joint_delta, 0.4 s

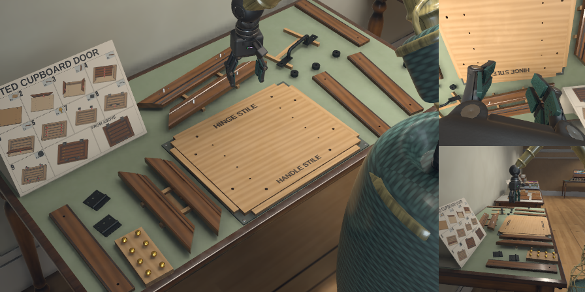R joints 145 -1 10 102 -7 -43 38, 742 -132 209, -1 0 -100, 42 91 0, 72. Torso joints 604. Base. Camera -317 858 1361, 54 -46 -70, -64 -77 1

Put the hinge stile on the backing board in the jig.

R375461440307577441672500
